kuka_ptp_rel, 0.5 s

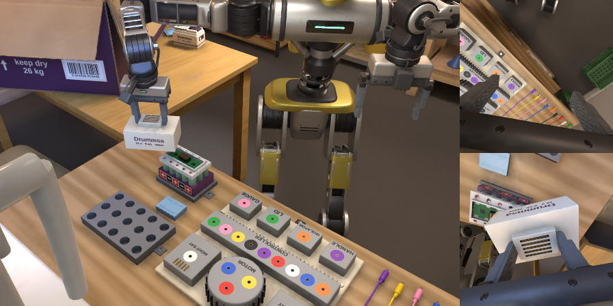R joints 87 99 -86 118 -86 99 21, 273 -444 196, -14 0 -99, -2 -100 0, 59. L joints 111 33 -89 105 110 -97 74, 392 99 322, 0 0 -100, 0 100 0, 110. Torso joints 420. Base. Camera 1165 -178 797, -79 -5 -62, -8 100 1

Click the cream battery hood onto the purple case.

R: PTP_REL {A1 -1.43, A2 -6.14, A3 1.01, A4 4.52, A5 2.71, A6 -3.18, A7 30.54}
R: GRIP(50.0)
